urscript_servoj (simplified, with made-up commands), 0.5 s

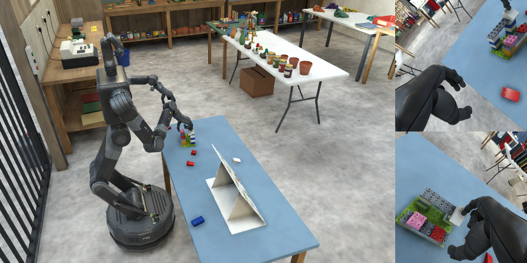R joints 22 3 -52 101 -10 -96 58, 402 17 128, -6 1 -100, 99 -15 -6, 47, tips 15 4 123, 15 89 124, 6 44 74, -10 40 66, -21 39 60. L joints -13 60 1 119 58 -55 -1, 362 340 172, 0 0 -100, -91 42 0, 41, tips 15 -19 124, 24 -74 125, 6 -75 125, -10 -40 66, -21 -39 60. Torso joints 390. Base. Camera -13 -1640 1260, 24 79 -56, 95 -31 -3
right: servoj([0.3889, 0.0457, -0.8989, 1.7670, -0.1766, -1.6748, 1.0091])
right: rq_move(130)
right: set_thumb([0.015, 0.004, 0.123])
right: set_index([0.015, 0.089, 0.124])
right: set_middle([0.006, 0.044, 0.074])
right: set_ring([-0.010, 0.040, 0.066])
right: set_little([-0.021, 0.039, 0.060])
left: servoj([-0.2345, 1.0437, 0.0096, 2.0765, 1.0119, -0.9655, -0.0120])
left: rq_move(147)
left: set_thumb([0.015, -0.019, 0.124])
left: set_index([0.024, -0.074, 0.125])
left: set_middle([0.006, -0.075, 0.125])
left: set_ring([-0.010, -0.040, 0.066])
left: set_little([-0.021, -0.039, 0.060])
set_torso([0.390])
set_base([0.000, 0.000, 0.0000])

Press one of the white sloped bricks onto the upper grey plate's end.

right: servoj([0.3894, 0.0432, -0.8880, 1.7086, -0.1585, -1.6401, 1.0021])
right: set_index([0.015, 0.090, 0.124])
left: servoj([-0.2303, 1.0431, 0.0065, 2.0743, 1.0123, -0.9666, -0.0125])
left: rq_move(146)
left: set_index([0.024, -0.075, 0.125])
set_base([0.000, 0.000, 0.0004])
